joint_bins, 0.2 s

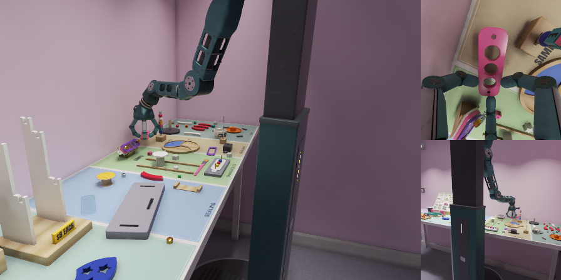R joints 19 18 69 21 -52 146, 527 -121 38, 0 0 -100, -99 -12 0, 40, tips 0 -32 137, 24 14 137, -22 12 136. Torso joints 797. Base. Camera -272 887 428, 40 -87 -30, -90 -43 3

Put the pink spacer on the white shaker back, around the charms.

130 127 152 131 102 122 43 128 128 128 128 128 128 128 128 128 128 128 128 128
